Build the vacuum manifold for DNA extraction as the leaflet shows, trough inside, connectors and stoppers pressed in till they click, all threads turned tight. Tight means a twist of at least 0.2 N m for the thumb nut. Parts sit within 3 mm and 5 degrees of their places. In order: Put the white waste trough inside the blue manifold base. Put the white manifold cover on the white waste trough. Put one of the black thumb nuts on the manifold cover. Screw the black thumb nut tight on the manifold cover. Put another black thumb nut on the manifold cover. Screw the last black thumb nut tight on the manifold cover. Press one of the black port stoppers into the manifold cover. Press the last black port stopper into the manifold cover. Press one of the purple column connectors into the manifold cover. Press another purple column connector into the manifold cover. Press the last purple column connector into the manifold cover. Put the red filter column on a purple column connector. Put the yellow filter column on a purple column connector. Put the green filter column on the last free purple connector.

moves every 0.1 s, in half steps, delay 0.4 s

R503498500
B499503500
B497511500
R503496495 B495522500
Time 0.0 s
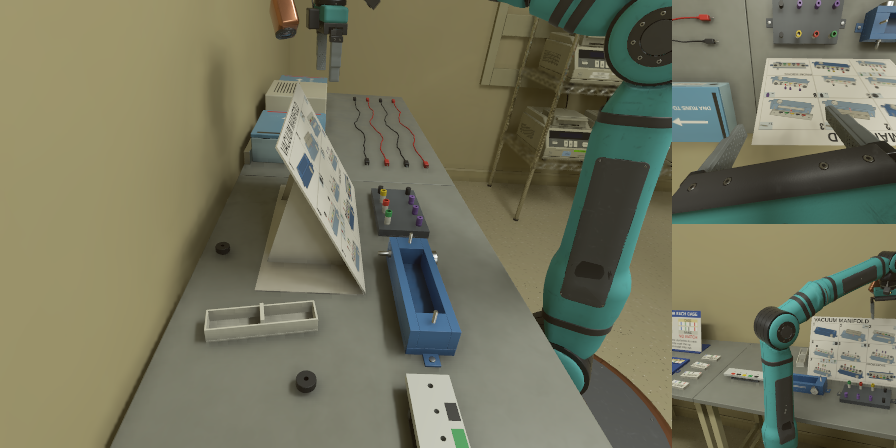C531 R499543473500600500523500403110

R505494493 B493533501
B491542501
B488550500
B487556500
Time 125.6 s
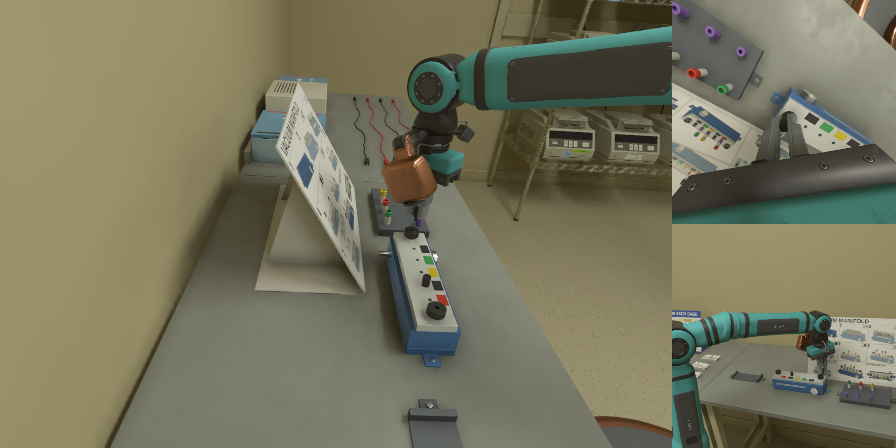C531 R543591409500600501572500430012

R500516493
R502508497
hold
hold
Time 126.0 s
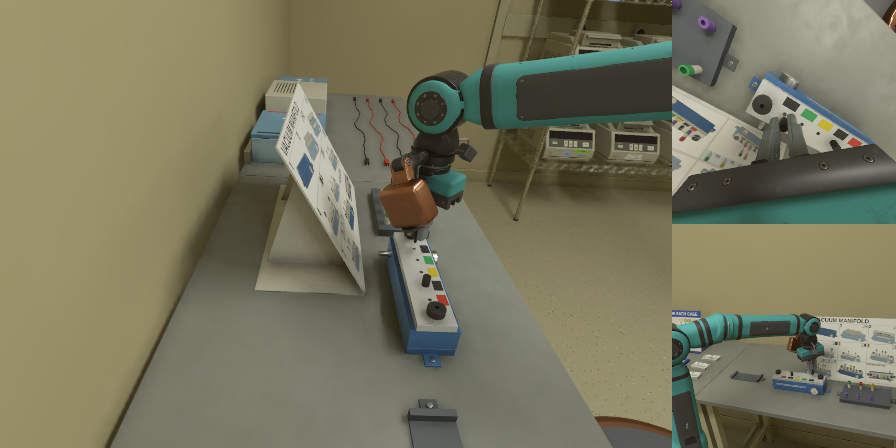C531 R542596399500600500572500430012

hold
hold
R503496502
hold
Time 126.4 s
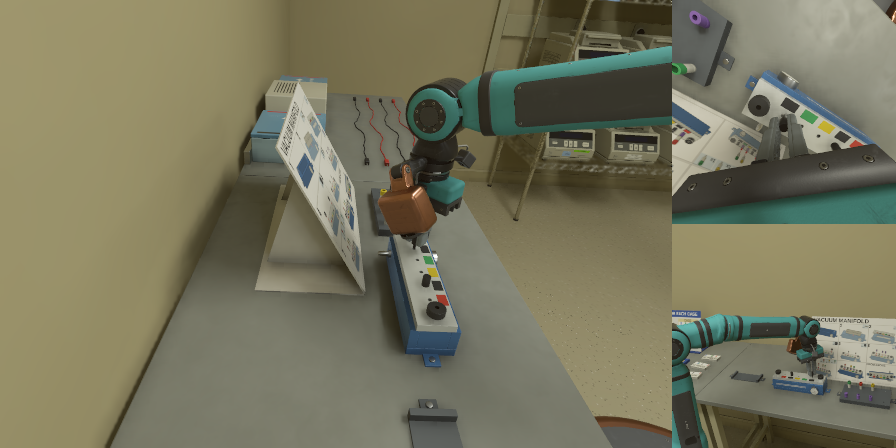C531 R542597398500600500572500430012

R503504502
R503512502
R503512500
R503506500
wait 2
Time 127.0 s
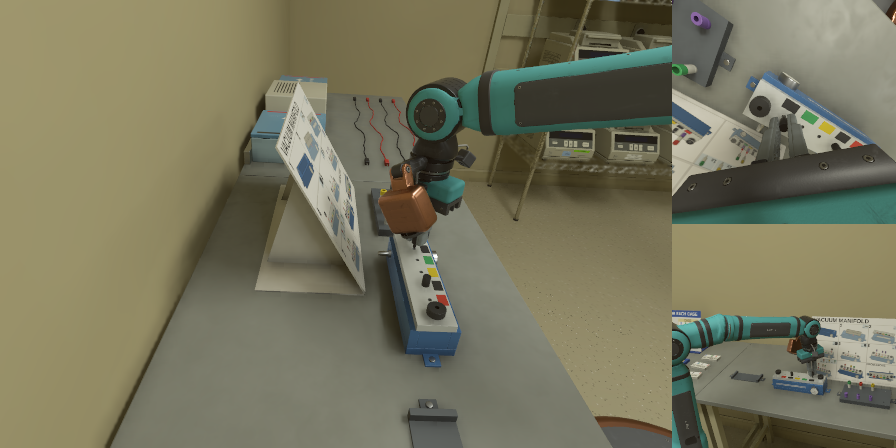C531 R542598399500600500572500430012

R501510498
R501520498
R501524498
hold
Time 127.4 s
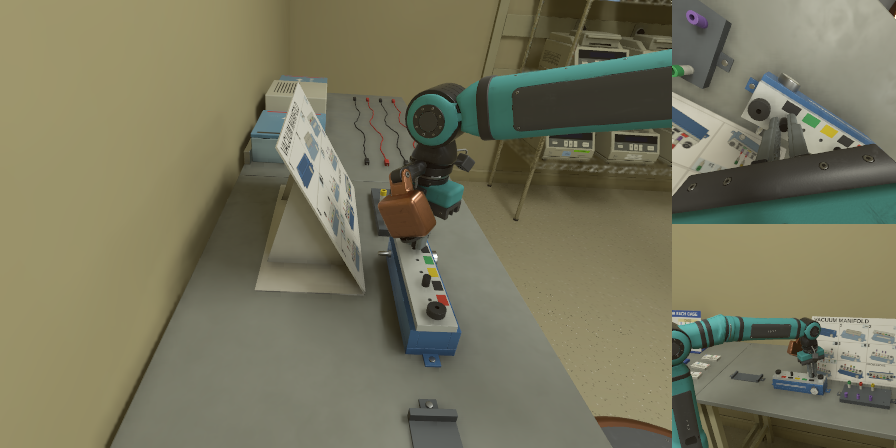C531 R542599399500600500572500430012

R503508500
R503498500
R503496500
hold
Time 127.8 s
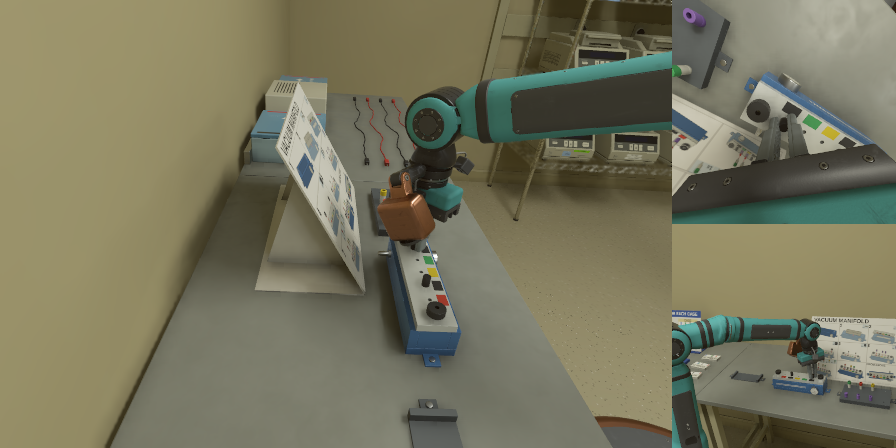C531 R542601399500600501572500430012

hold
hold
R503496500500500500510
R503496500500500500507
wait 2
